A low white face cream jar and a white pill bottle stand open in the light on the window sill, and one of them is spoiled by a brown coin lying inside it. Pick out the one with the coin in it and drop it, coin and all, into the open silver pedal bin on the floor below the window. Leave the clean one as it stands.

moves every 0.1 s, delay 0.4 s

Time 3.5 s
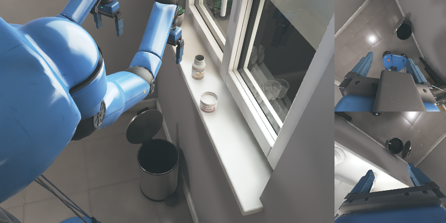C549 R500690484500600500414500550094e478654410 L441688524500600500586500450094e402653458

hold
R500499500500499499500
R501499500500496499500
R502498500501492497500
R505497500501488495500
R507496501500482493500 L500499499
R509495502500477490500
R510495502499472488500
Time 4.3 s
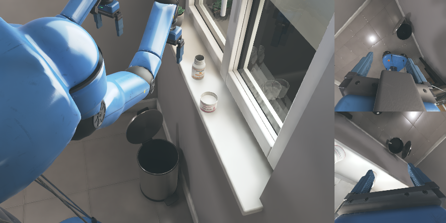C549 R500690484502600501411502545094e478654410 L441689524500600500586500450094e402653458

R512495502498469487500
R514495502496467486500
R516495503494467486500
R517495503493467486500
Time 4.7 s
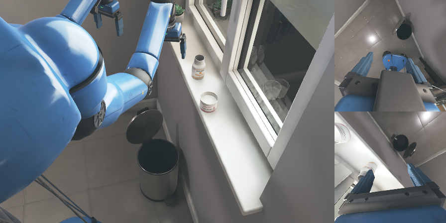C549 R504688485516599503402515512094e476655409 L441688524500600500586500450094e402653458

R517495503491468485500
R518495504490469485500
R519496504488469485500
R520497504486469485500
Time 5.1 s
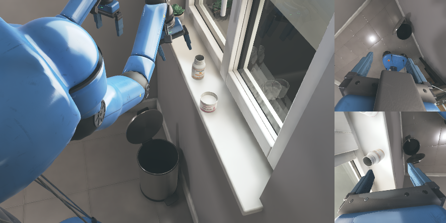C549 R511686487533594508414534462094e474657408 L441688524500600500586500450094e402653458

R520497504485470485500
R522497504485471485500
R523497505483471485500
R522498505483474486500
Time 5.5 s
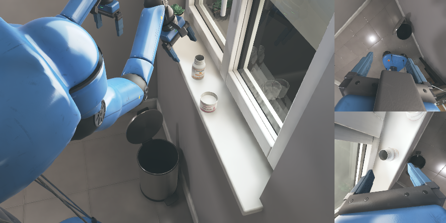C549 R519685488549586511450538422094e474659407 L441688524500600500586500450094e402653458

R520498504484477488500
R517499503486481489500
R514499503488485491500
R510499502492489494500
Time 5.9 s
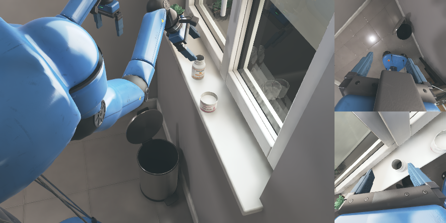C549 R529684491562577515496522403094e475659407 L441688524500600500586500450094e402653458

R506499501495493496500
R503500500497497498500
hold
R500499500
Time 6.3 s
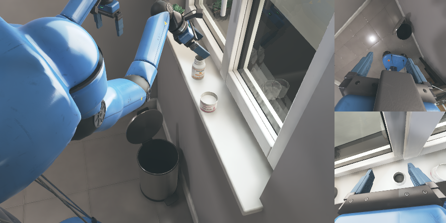C549 R535683492568572517521503402094e476659407 L441688524500600500586500450094e402653458

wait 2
R499500495
R498500489
R495501476
R493502462
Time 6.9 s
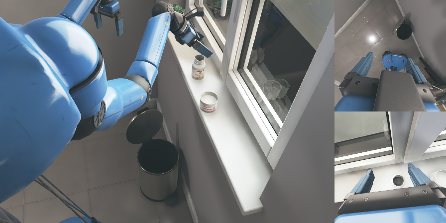C549 R536683492569571517524500403094e476659407 L441688524500600500586500450094e402653458

R492504452
R491506446
R493511445
R496516446
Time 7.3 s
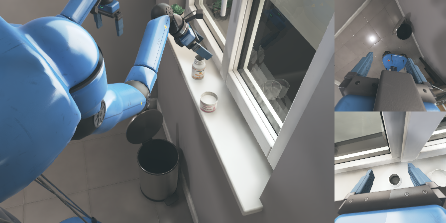C549 R535684485568571517524500403094e474667399 L441689524500600500586500450094e402653458

R499521450
R501524456500501499500
R503522466
R502516478500500500500
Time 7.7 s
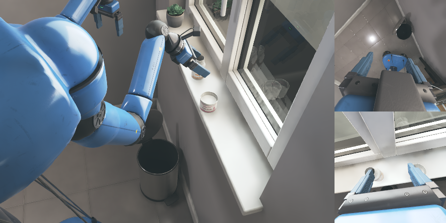C549 R532687462568571517524500403094e470681380 L441688524500600500586500450094e402653458

R501508489
hold
R500501500
hold
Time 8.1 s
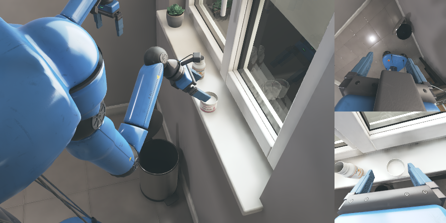C549 R532697445569570517524500403094e467687364 L441688524500600500586500450094e402653458

hold
R502502500
R505506500
R510514502
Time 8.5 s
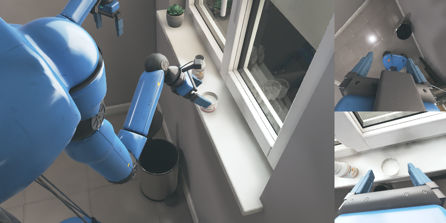C549 R532698443569570517524500403094e467687364 L441688524500600500586500450094e402653458

R515521504
R517523504
R516521503500500500460
R512516502500500500460
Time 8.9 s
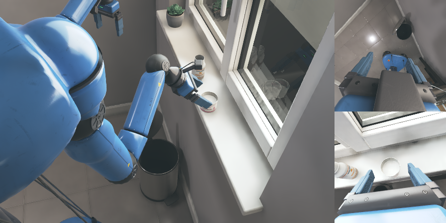C549 R534700444569570517524500403094e468687363 L441688524500600500586500450094e402653458

R506509501500500500460
R502504500500500500460
R501500500500500500460
R500497500500500500460
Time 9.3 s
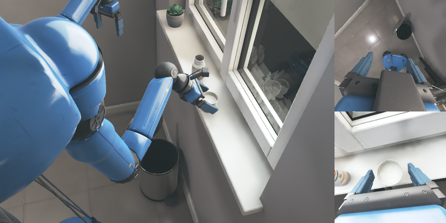C549 R541710445569571517524500403094e469687364 L441689524500600500586500450094e402653458

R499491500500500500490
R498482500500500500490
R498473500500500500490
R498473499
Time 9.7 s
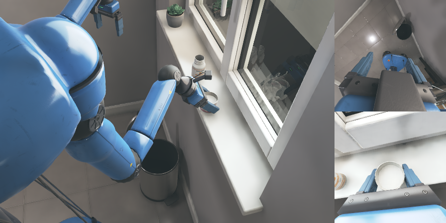C549 R542712445569571517524500403066e470687364 L441688524500600500586500450094e402653458

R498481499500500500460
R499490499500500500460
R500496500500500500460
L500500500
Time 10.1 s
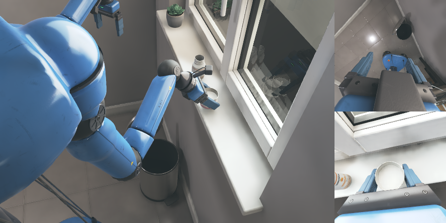C549 R542703446569571517524500403067e470686366 L441688524500600500586500450094e402653458

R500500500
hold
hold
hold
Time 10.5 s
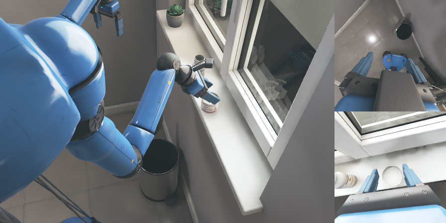C549 R541699445569571517524500403067e471686367 L441688524500600500586500450094e402653458

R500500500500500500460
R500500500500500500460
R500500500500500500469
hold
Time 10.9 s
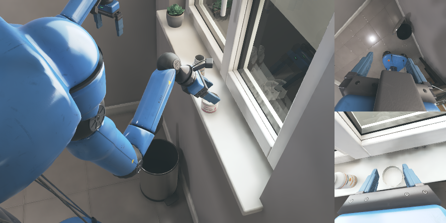C549 R541699445569571517524500403053e471686367 L441688524500600500586500450094e402653458

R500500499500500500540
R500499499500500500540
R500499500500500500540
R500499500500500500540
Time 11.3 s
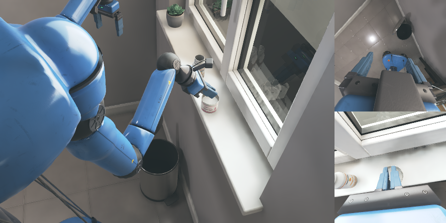C549 R541699445569571517524500403000e471686367 L441689524500600500586500450094e402653458

R499500500500500500540
R499500500500500500540
R500500500500500500540
R500500499500500500540
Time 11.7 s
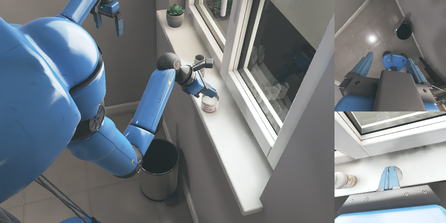C549 R541699445569571517524500403018e471686367 L441688524500600500586500450094e402653458

R500499499500500500531
hold
hold
R500500500
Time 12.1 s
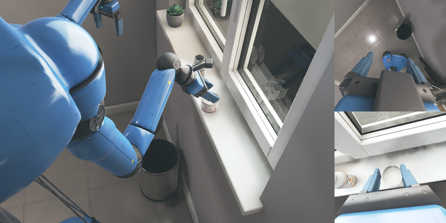C549 R541699445569571517524500403070e471686367 L441689524500600500586500450094e402653458

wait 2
R500501500
R500506499
R501514499
R503522499
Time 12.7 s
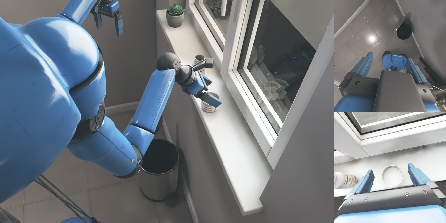C549 R541699445569571517524500403094e471686367 L441688524500600500586500450094e402653458

R505526499500500500460
R504521499500500500460
R502512500500500500460
R501505500
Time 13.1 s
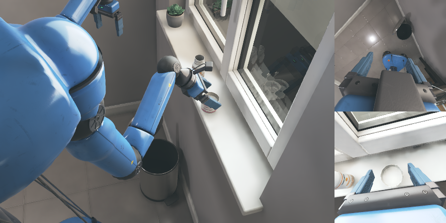C549 R542705445569571517524500403094e470686366 L441688524500600500586500450094e402653458

R500500500501500500460
R499494500500500500460
R499488500500500500490
R498478500500500499490
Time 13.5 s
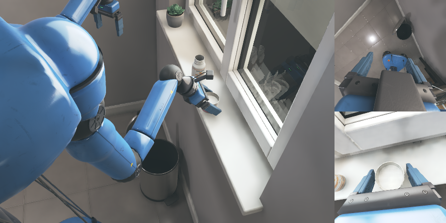C549 R543712445569571516524500403071e470687365 L441688524500600500586500450094e402653458

R497472499500500500490
R498475499
R499484499
R499492500
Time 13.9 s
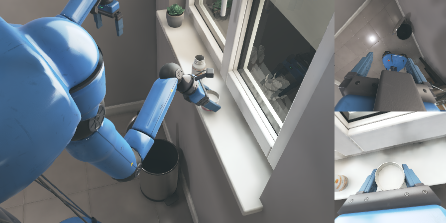C549 R543707445569571517524500403066e470687365 L441689524500600500586500450094e402653458

hold
R500499500
hold
R500499499
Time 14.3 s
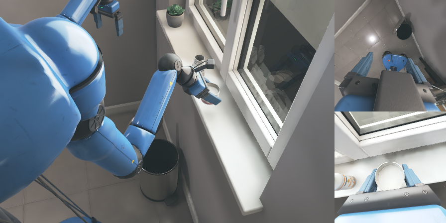C549 R542699445568571517524500403066e471686367 L441688524500600500586500450094e402653458

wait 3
R496500504500499499500
R490500510500497499500
R482501519500494500500
R474501528500492500500
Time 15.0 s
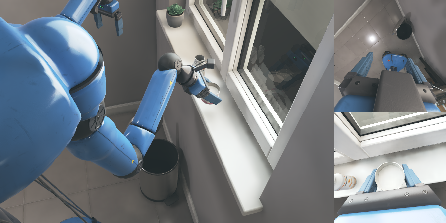C549 R542699445569571517524500403066e471686367 L441688524500600500586500450094e402653458

R467503535500490500500
R463505540500488500500
R462510541501487500500
R463517540501486501500
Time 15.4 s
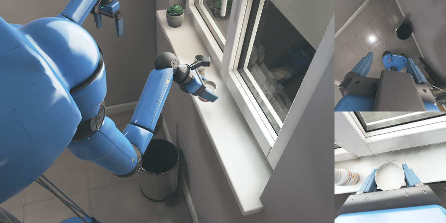C549 R537700451568570521530500405066e469685369 L441688524500600500586500450094e402653458

R465524537500484501500
R467530535500483500500
R470538531500483500500
R473542528501483500500
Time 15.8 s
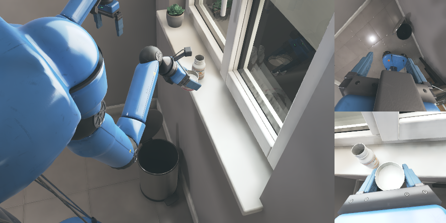C549 R521704469563570533546500411066e466684375 L441689524500600500586500450094e402653458

R474543526501483500500
R475544525500483500500
R475544525500483501500
R475543525500484501500
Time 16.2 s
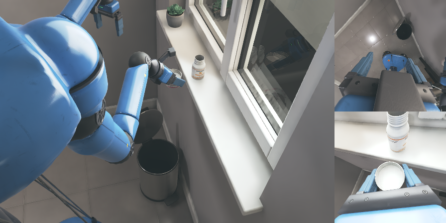C549 R507719484553570547567499425066e464683377 L441688524500600500586500450094e402653458

R478539522500485500500
R482533518500487500500
R487523512500491500500
R492513507500495500500
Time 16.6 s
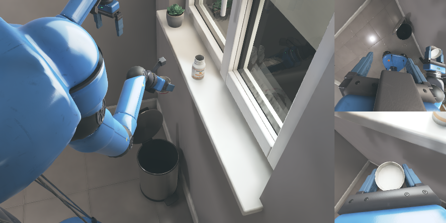C549 R496738495540570559583500444066e463679385 L441688524500600500586500450094e402653458

hold
R500500500500499501500
hold
hold
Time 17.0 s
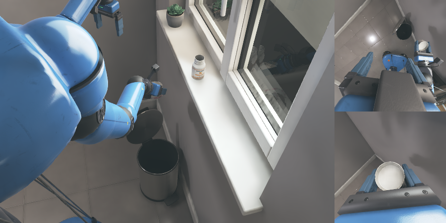C549 R488751502530570564591499459066e464672394 L441689524500600500586500450094e402653458

R500500500
R500502500e500502500 L500502500
R500506500e499508499 L500506500e500507500
R500511499e499513499 L500511499e500512500
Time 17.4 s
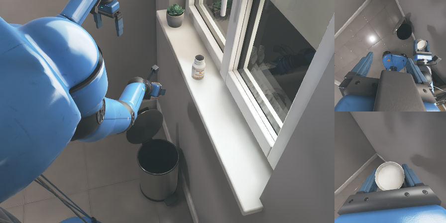C549 R488752503528571565592500460066e464672395 L441688524500600500586500450094e402653458

R500515499e499517499 L500515499e500517500
R500519500e500519501 L500520500e500520500
R500524500e500518503 L499524500e499522500
R499525500e500516506 L499526500e499522499
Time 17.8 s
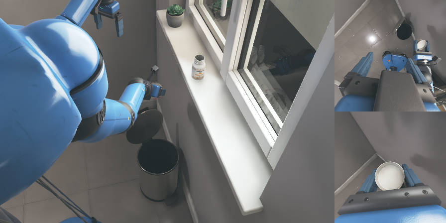C549 R488754503528571565592500460066e464675395 L441691524500600500586500450094e402656458

R499522500e500517503 L500523500e500521499
R500519500e500520501 L500519499e500520500
R500519500e500520500 L500518499e500520500
R500520499e500520500 L500520499e500521500
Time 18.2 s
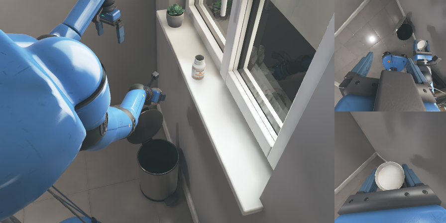C549 R488764503528571565592500460066e464682396 L441700524500600500586500450094e402665457

R500519500e499521499 L500519500e500520500
R500519500e500522499 L500519500e500520500
R500520500e500521500 L499521500e500521500
R500520500e499521499 L499520499e500521500
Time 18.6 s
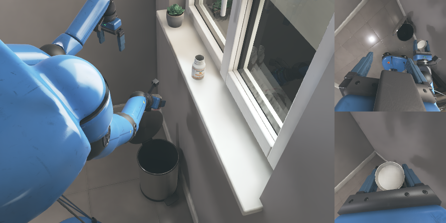C549 R488773503528571565592500460066e464691397 L441710524500600500586500450094e402674457

R500520500e499522499 L500520499e500521500
R499520499e499522499 L500520499e500521500
R499519499e499521499 L500519500e500520500
R500519500e500520500 L500519500e500520500
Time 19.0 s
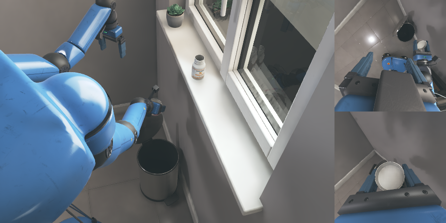C549 R488782503528571565592500460066e464700397 L441719524500600500586500450094e402683457

R500519500e500521500 L500520500e500520500
R500519500e500521499 L500520499e500521500
R500520500e500520500 L500520499e500521500
R500520500e500521500 L500520499e500521500
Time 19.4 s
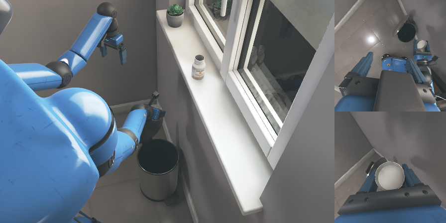C549 R488791503528571565592500460066e464710397 L441728524500600500586500450094e402692457

R500520500e500521499 L500520500e500521500
R500520500e499521499 L499520500e500521500
R500519500e499522499 L499519500e500521500
R499516500e499524496 L500517500e500520500
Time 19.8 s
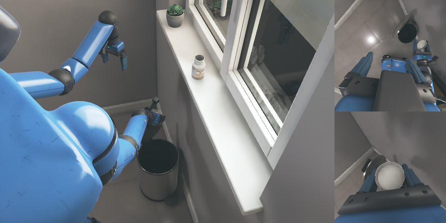C549 R488801503528571565592500460066e464719397 L441737524500600500586500450094e402702457

R499512499e499525493 L500513500e501517501
R500508499e499516496 L500508499e500512500
Re500505500
hold
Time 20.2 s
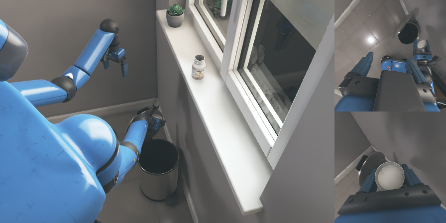C549 R488810503528571565592500460066e464729396 L441746524500600500586500450094e402711458

hold
hold
hold
R500501500 L500501500
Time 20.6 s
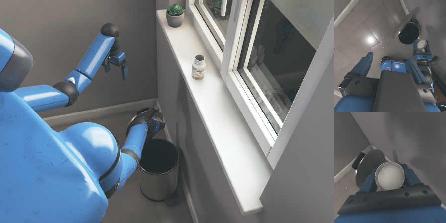C549 R488812503528571565592500460066e464733395 L441749524500600500586500450094e402713458

R500504500e500505500 L500504500e500505500
R500508499e499511498 L500509499e500510500
R500513499e499516498 L500513499e500515500
R500517500e499518500 L500517500e500518500
R500521500e500519502 L500522500e500521500
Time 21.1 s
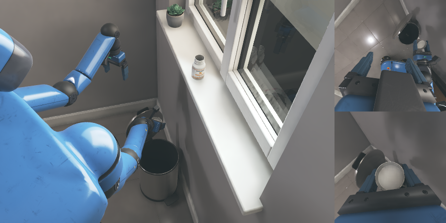C549 R488813503528571565592500460066e464733395 L441749524500600500586500450094e402714458

R499525500e500516506 L499525500e499522499
R499524500e500516505 L499524500e499521499
R500520500e500519502 L500521500e500520500
R500518500e500520500 L500519499e500520500
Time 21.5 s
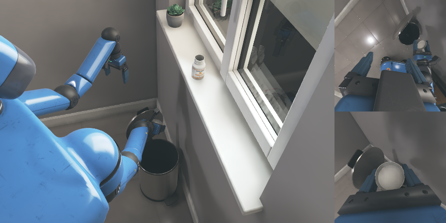C549 R488820503528571565592500460066e464740395 L441756524500600500586500450094e402722458

R500519500e500519501 L500519499e500520500
R500519500e500520500 L500519500e500520500
R500519500e500521500 L500519500e500520500
R500519499e499521499 L500519500e500520500
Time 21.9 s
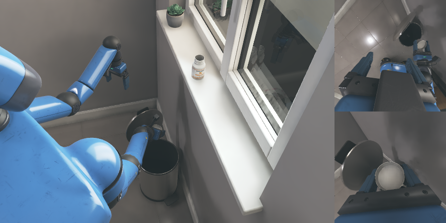C549 R488830503528571565592500460066e464748396 L441767524500600500586500450094e402731457

R500518500e499521499 L500518499e500520500
R500519500e500521500 L500519499e500520500
R500521500e500520501 L500521500e500521500
R500520500e499521499 L500520500e500521500
